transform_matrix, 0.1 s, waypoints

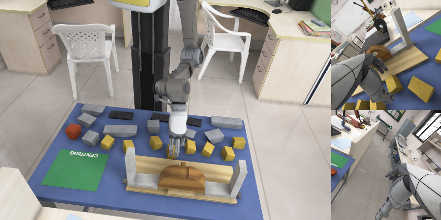R 488 -377 495, 0 0 -100, 100 0 0, 104, tips 9 -10 133, 25 112 135, 7 113 135, -11 113 131. L 540 415 63, 0 0 -100, -91 -42 0, 69, tips 12 -8 134, 25 -93 136, 6 -94 135, -11 -43 71. Base. Camera 1141 606 799, -70 -27 -66, -39 92 4
right matrix: 0.000 1.000 -0.002 0.488 1.000 0.000 0.001 -0.377 0.001 -0.002 -1.000 0.495; gripper: 0.104; thumb: 0.009 -0.010 0.133; index: 0.025 0.112 0.135; middle: 0.007 0.113 0.135; ring: -0.011 0.113 0.131
left matrix: 0.415 -0.910 -0.003 0.540 -0.910 -0.415 0.000 0.415 -0.001 0.003 -1.000 0.063; gripper: 0.069; thumb: 0.012 -0.008 0.134; index: 0.025 -0.093 0.136; middle: 0.006 -0.094 0.135; ring: -0.011 -0.043 0.071
base: 0.000 0.000 0.000

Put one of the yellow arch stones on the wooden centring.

right matrix: 0.000 1.000 -0.001 0.488 1.000 0.000 -0.001 -0.377 -0.001 -0.001 -1.000 0.495
left matrix: 0.416 -0.909 -0.002 0.540 -0.909 -0.416 -0.004 0.415 0.003 0.004 -1.000 0.035; gripper: 0.042; thumb: 0.014 -0.023 0.134; index: 0.025 -0.079 0.136; middle: 0.006 -0.079 0.135; ring: -0.011 -0.043 0.070
